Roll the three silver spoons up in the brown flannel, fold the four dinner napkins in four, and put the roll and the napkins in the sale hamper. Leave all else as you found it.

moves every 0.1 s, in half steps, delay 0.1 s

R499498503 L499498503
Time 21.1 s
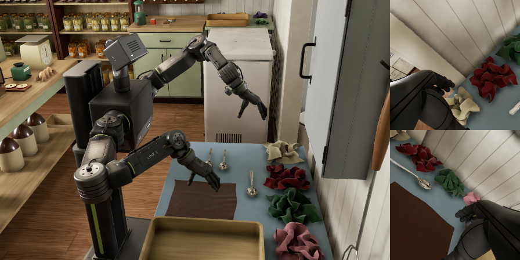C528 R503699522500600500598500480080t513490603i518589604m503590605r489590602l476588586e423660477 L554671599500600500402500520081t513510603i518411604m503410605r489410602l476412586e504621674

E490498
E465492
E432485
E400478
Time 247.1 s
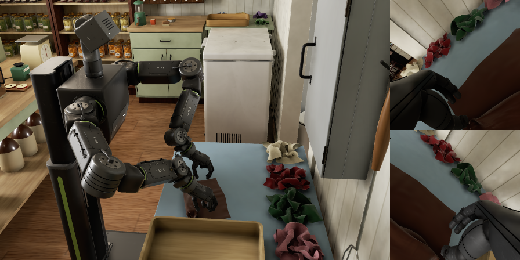C528 R504718514500600500600500506028t512519604i520560605m505560605r492534556l482533550e437642459 L503718564500600500400500495028t512481604i520440605m505440606r492466556l482467550e494630622

R563504516500490498500 L538504501500492500500e499502496
R563506516500490498500m500501500 L538504501500492500500i500499500
R556506515e548492528 L533504502500494498500
R546504512500494500500e540496525 L527504503500494498500
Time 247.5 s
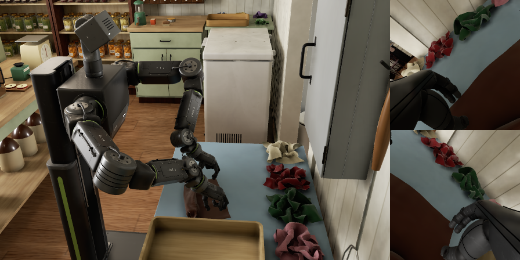C528 R514719516500600500599500511030t512518604i520561605m505561605r492534556l482533550e443642463 L509719564499600500400500490030t512482604i520439605m505439606r492466556l482467550e494630622

R529502508e529494518 L516502502
Re515496510
hold
hold
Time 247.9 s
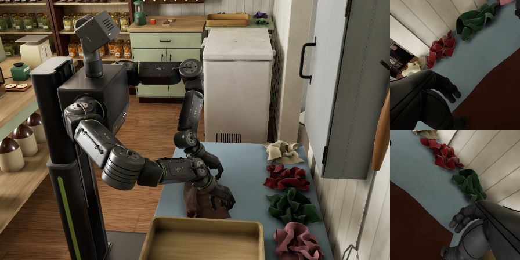C528 R519720517500600500599500513030t512518604i520561605m505561605r492534556l482533550e448641466 L512720564500600500401500488030t512482604i520439605m505439606r492466556l482467550e494631622

R500498502
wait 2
R498502502 L497502506
R498506502 L495506511500498500500
R498510502 L492510517500496500500
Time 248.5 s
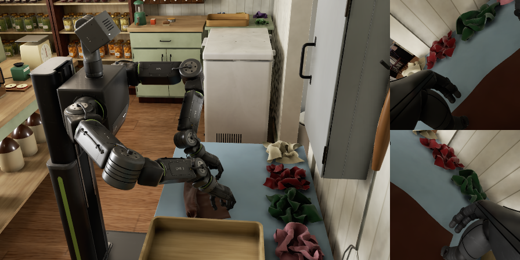C528 R519720517500600500599500513030t512518604i520561605m505561605r492534556l482533550e449641466 L512720564500600500401500488030t512482604i520439605m505439606r492466556l482467550e494631622

R498512502 L492514519
R498514502 L492516519500496500500
R498514502500498498500 L492516515500496500500
R498516502 L495516511
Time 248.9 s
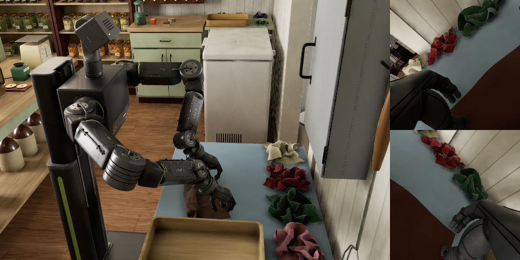C528 R519722517500600500599500513030t512518604i520561605m505561605r492534556l482533550e449642466 L511722566500600500401500486030t512482604i520439605m505439606r492466556l482467550e494633623

R498514502 L497514506
R498514502500500500500 L499514504
R498512502 L498514502
R498512502 L498512502
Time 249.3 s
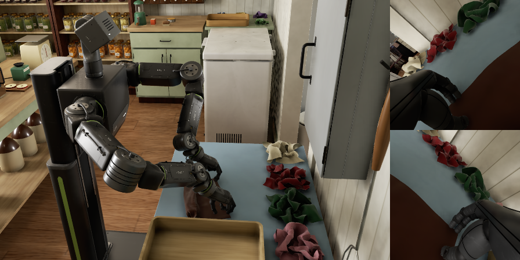C528 R519724518500600500599500513030t512518604i520561605m505561605r492534556l482533550e449644467 L511724567500600501401500485030t512482604i520439605m505439606r492466556l482467550e494634623

R498508502 L498510502
hold
hold
R498500502
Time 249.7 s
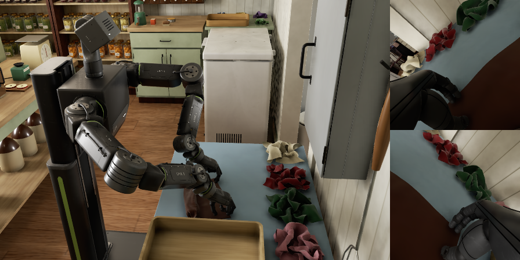C528 R519726518500600500599500513030t512518604i520561605m505561605r492534556l482533550e449645467 L511726567500600501401500485030t512482604i520439605m505439606r492466556l482467550e494636623

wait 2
R498500502
R498502502 L498502502
R498506502 L498504502
R498508502 L498508502
R498508502 L498508502
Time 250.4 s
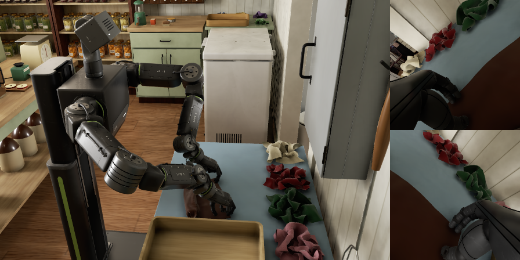C528 R519726518500600500599500513030t512518604i520561605m505561605r492534556l482533550e450645467 L511726567500600500401500485030t512482604i520439605m505440605r492466556l482467550e494636623

R498510500 Lm500499500
Rm501501500 Lt501501500
Lm501499500
hold
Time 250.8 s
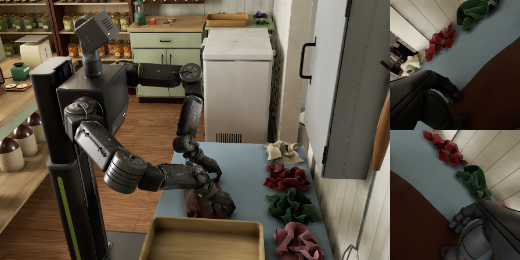C528 R519727518501600500599499513030t512518604i520561605m505561605r492534556l482533550e450645467 L511726567501600500401501485030t512482604i520439605m505439605r492466556l482467550e494637623

Rt501499501
hold
Ri501501501m500501501
hold
R498508500t501503500i500499500m499499500 Lt501497500i500501500m499501500
Rt501512498i499494499m499494499r500500498l500500499 L496506501t501489498i499505499m499505499r500500498l500500499
R496508501t502519495i499491498m499491497l501500498 Lt502481495i499509498m499509497l500500498
R498506500t502517496r500500497 Lt502481495i499510498m500509497r500500497l501500498
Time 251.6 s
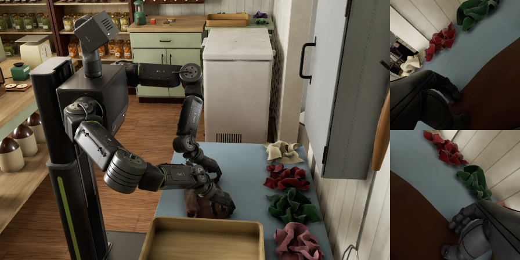C528 R519727518500600500599500513023t512522604i520558605m505558605r492534555l482533550e450645467 L511726567501600500401501485023t513477603i520441605m505442604r492466555l482467549e494637623

R496504501t501514496i499492498m500493498l501500498 Lt502483494i499511498m500509497l501500498
R494504501t499489503i501504501m501504502r500500502l500500502 L494504503500500500500t501492498i500507499m500505499r500500498l501499498
R498498502500500500500i501507502r500500502l500500502 L498498502t500501501i500502500m500502501r500500498
Ri502509503 Lt499502502i500502500m500501501r500500498l500500498
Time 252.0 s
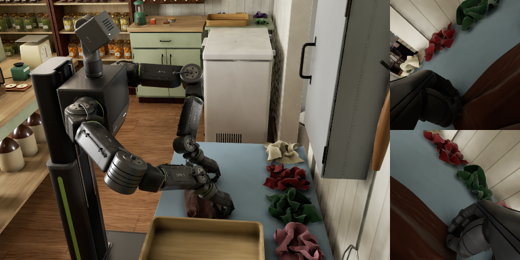C528 R519727518501600500599499513008t513532602i519552603m505553603r492534554l482533549e449646467 L511727567501600500401501485000t515460599i519451603m505452601r492466552l483467547e494637623

Rt499491502i501508503m500504502r500500501 Lt499500501i500503500m500502501r500500498l500500498
Rt499493501i501507502 Lt500498500r500500498
Rt500496501m500500501 Lt500497500i500504500m500503500r500500498l500500498
Rt500499500 Lr500499498l500499498
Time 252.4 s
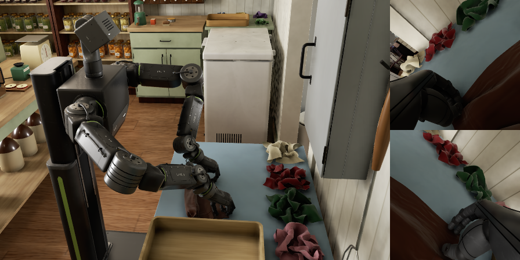C528 R519726518501600501599499513025t512521604i520558606m505558606r492534555l482533550e449645467 L511727567501600500401501485000t514461600i519453603m505453603r492466550l482466545e494637623

Rt500501500m500499500 L498500500t500501501i500502500m500501500
Ri500502500 Lt500502501m500500501r500499499
Rm500499499 Li500501500
Rt500501500 Lt499503501i500500501m500499501r500499500
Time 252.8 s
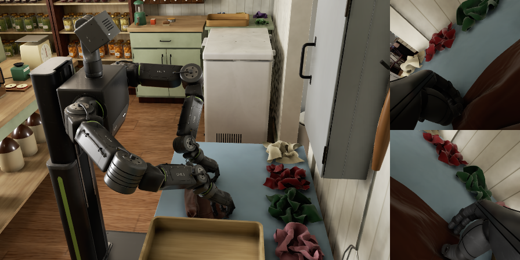C528 R519726518501600501599499513025t512521605i520559606m506557606r492534556l482533550e449645467 L511727567501600500401501485000t514463602i520454604m505454604r492465548l482465543e494637623

Ri500501500 Lt499504502i500499501r500500501l500500501
Rm500501500 Lr500500502l500501502
R498502500 Lt500503501r500501503l500501503
Ri500500499 Lm500499501l501501503
Ri500499499 Lt500502501r500500503
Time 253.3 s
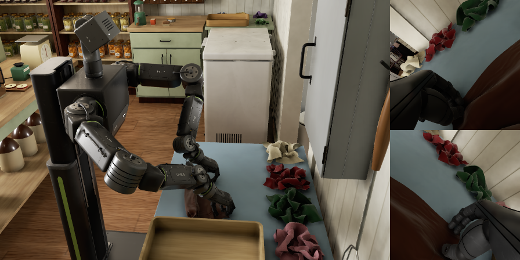C528 R519726518501600501599499513024t512521605i520559606m506557605r492534556l482533550e449645467 L511726567501600500401501485000t513466603i519454605m505453604r492466550l482466545e494637623

Ll500500502
Ri500498500 Lt500502501r500500502
Ll500500502
hold
Lr500500501
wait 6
Ri500501500m500501500
R498498500t500499499 L498498502
R498494500i500502500m500501500 L498494502t499504501i501497501m500498501r500501501l500500501
R496488501t500498500 L498488502t499505501i501496501m500497501
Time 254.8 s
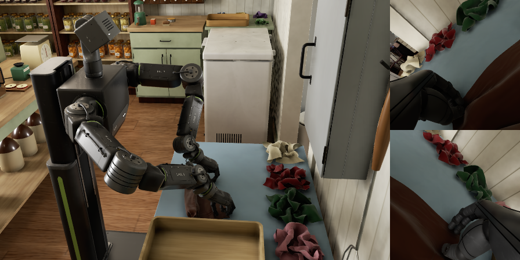C528 R519726518500600501599500513024t513521604i520558605m506558605r492534556l482533550e450645467 L511726567501600500401501485000t513466604i519454605m505453605r492466554l482467549e494637623

R496484503498500500500m500501500 L498484502t499505500m500497500
R496482503i500501500m500501500 L498482502t500504500i500497500m500497500
R496484503t500498500i500502500m500502500 L498484502
R496488501 L498488502t500504500i500496500m500496500
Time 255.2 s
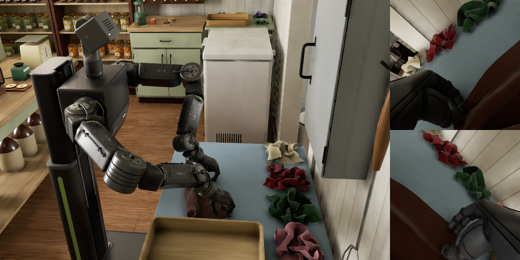C528 R519725518500600500599500513027t513519604i520559605m506559605r492534556l482533550e449644467 L511725567501600500401501485009t512471604i520450605m505450605r492467555l482467550e494635623

R494490501t500498500i500502500m500502500 L496492501t500503500i500497500m500497500
L494494501t500505500i500495500m500496500
R492494501t500498500i500502500m500502500 Lt500503500i500498500
R492496501i500501500 L492496501t500505500i500496500m500496500
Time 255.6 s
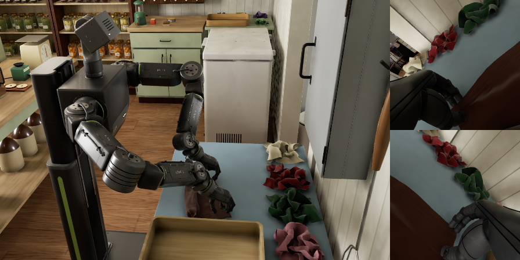C528 R518723518500600500599500513031t512518604i520561605m506561605r492534556l482533550e449644466 L511723567501600500401501485017t512475604i520446605m505446605r492467555l482467550e494635624

R492496501t500498500i500502500m500502500 L492496501t500502500i500498500
R492498501 Lt500505500i500495500m500495500
R492498501 L494498501
R494498501
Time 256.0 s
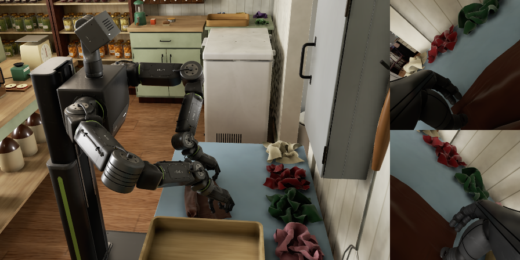C528 R517723517500600500599500513035t512516604i520563605m506563605r492534556l482533550e448643466 L510723567501600500401501485025t512479604i520442605m505442605r492467555l482467550e494634624

hold
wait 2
R501500504500502500500 L498500502t500499500i500501500
R503502504i500499500 L500502502t501494499i500503499m500503499
R505504505500504502500 L500504502498500500500t500498500i500502500m500502500
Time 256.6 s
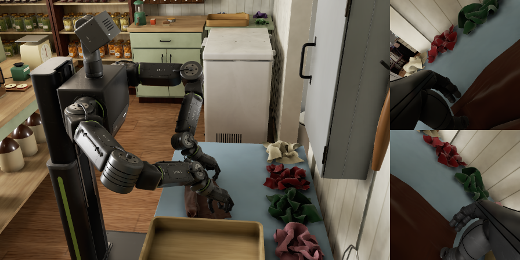C528 R517723517500600500599500513035t512516604i520564605m506563605r492534556l482533550e447644466 L509723567501600500401501485030t512482604i520440605m505439605r492467555l482467550e494634624

R505506505500506502500i499500500 L503506504t501495499i500503499m500503499
R505506505i500499500m500499500 L501508504t501488497i499506499m500506498r500499498l500500498
R503508506t500501500 L501508504t500499500i499500500m500501500r499500500l500501500
R503506504500502500500 L500508502t500493499i499503500m500504500r500500499l500500499
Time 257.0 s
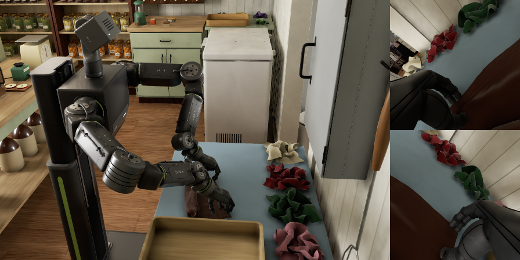C528 R518724518499600500599501511035t512515604i520563605m506563605r492534556l482533550e449644466 L510724567500600500401500485020t513476603i520444604m505443604r492466555l482467550e494635624

R500506502 L498506502t499506502i501498501m500498502r500500502l500500501
R498506502 L498506502i501499501r500500501
R498506502 L498506502
R498506502 L498506502i500499500m500499500
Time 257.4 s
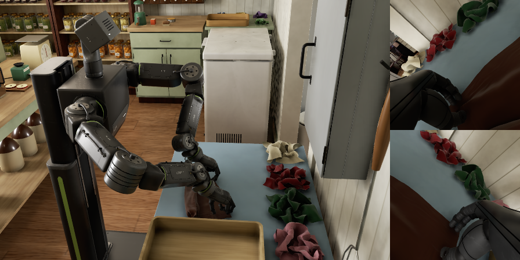C528 R518725518499600500600501510033t512516604i520562605m506562605r492534556l482533550e449645467 L510725567500600500401500485019t513475604i520444605m505444605r492466555l482467550e494636624

R498506502 L498506502
L498506502
R498502500
hold
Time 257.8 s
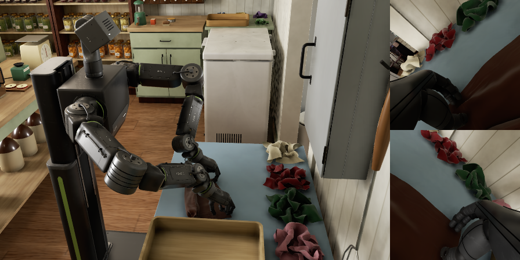C528 R518726518499600500600501510033t512516604i520562605m506562605r492534556l482533550e449646467 L510726567500600500401500485022t512478604i520443605m505443605r492466555l482467550e494637624

hold
R498500502
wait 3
Lm501500500
Rm499500500
R500500502498500502500i500501500 L498502500500500502500
R500502502
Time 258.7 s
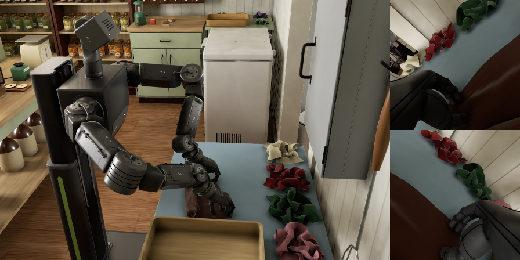C528 R518726518499600500600501510033t512516604i520562605m505562605r492534556l482533550e449646467 L510726567500600500401500485022t512478604i520443605m506443605r492466555l482467550e494637624

L498504500
R498504502500500502500m500501501
Ri500501501 Lm499500500
hold
Lt500501500
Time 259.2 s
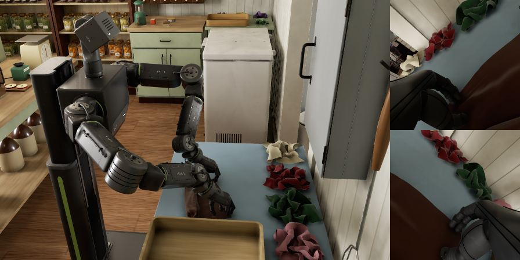C528 R518726518498600500600502510033t512516604i520562605m505562605r492534556l482533550e450646468 L510726567500600500401500485022t512478604i520443605m505443605r492466555l482467550e494637624

R498504500i500502500
Rm501501500 Li500500501m500499501
hold
hold
Rm500502501 L498504502
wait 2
Rt500503500i500499500m500499500
Rt501510498i500496499m500496499r500500498l500500499 Li501500500
R500502502t502518496i499491499m500491498l500500498
Rt503526491i499486497m499487496r500500497 L498502502
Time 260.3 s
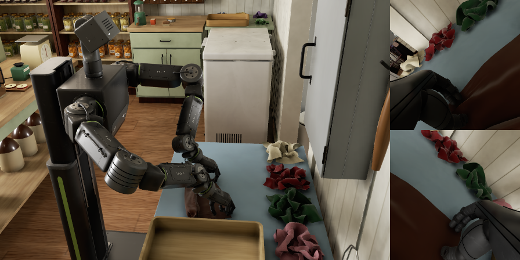C528 R518726518498600500599502510029t513519604i520562605m505561605r492534555l482533550e450646468 L510726567500600500401500485023t512479604i520443606m505443605r492466555l482467550e494637624

R498502502t502522492i499487497m499488496l501500498 Li500500499m501499500
R498502502t501512496i499491498m500492498r500500498l501500498 L498504502
Rt498483507i501506503m501506504r500500503l500500502 Lt501498500i500502500m500501500
R498500502t498480508i501507503r500500502 L498502502t501492498i499505499m500504499r500500499l501500499
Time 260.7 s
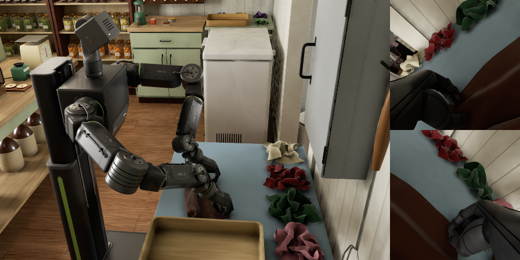C528 R518727518498600500599502510000t515543597i519549603m505548601r492534552l483533547e450646468 L510726567500600500401500485023t512479604i520444605m506443605r492466555l482467550e494637624

R500502502i501508503 Lt502485496i499508498m499507498r500500497l501500498
Ri501508502m500504501r499500501 Lt502483495i499509498m499508497
R500506502i501508502 L500502502t501490497i499505499l500500498
Rt500495500i501509501m500503501 L500502502t500499500m500501500r500500498l500500498
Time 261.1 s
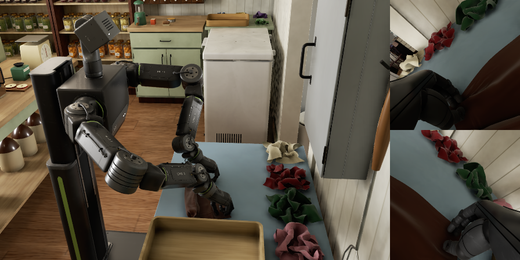C528 R518727518498600500599502510014t513526604i519552605m505554605r492534555l482533550e450646468 L510727567500600500401500485003t514466601i519451603m505450603r492466553l482467548e494637624

R498504500m500503501 L500504502t499505502i500500501r500500498
Rt499494500i502510501m500503501 Lt499506503i501498501m501498502r500500498l500500498
Ri502508502m500503502 Lt499506502r500499498
Rt500499501 Lr500499499l500499499
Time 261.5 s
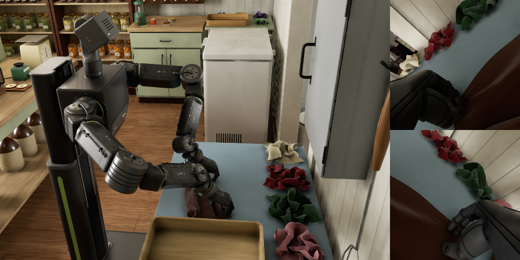C528 R518727518498600500599502510021t513522604i520556605m505556605r491534555l482533550e450646468 L510727567500600500401500485002t514466602i519453603m505451603r492467551l482467546e494638624

Rt500501500i500503500m500501500 Lt499504501r500499500
R500504502t501513497i499496499m499495498r500500499l500500499 Lt500505502i500496502m500497502r500500502l500500501
Rt502523493i499490497m499490496r500500497l500500498 Lt499506502i501494502m500496502r500500504l501502503
Rt503528489i498486496m499487495 Lt499506502r500500503
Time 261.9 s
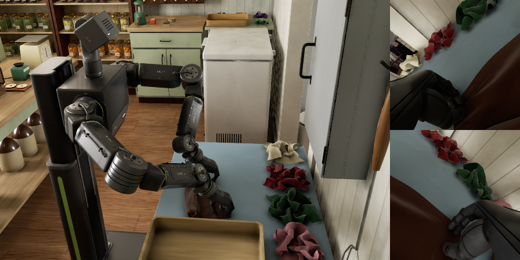C528 R519727518498600500599502510015t513527603i520556605m505554604r491534555l482533549e450646468 L510727567500600500401500485005t513469603i519452604m505450604r492466551l482466546e494638624

Rm500490496l501500498 Lt500504501i501496501m500498501r500500504l500500504
Rt501510495i499493498m500494498r500500498l501501498 L498504502t500504501i501496501m500498501r500500502
R500500500t499485506i501502502m501505504r500500503l500500502 Lt500500501i500498500m500500501
R500502500t499490505i501503502m500504503r500500503 L500504502t501492498i499502500m500503499r500500499l500500499
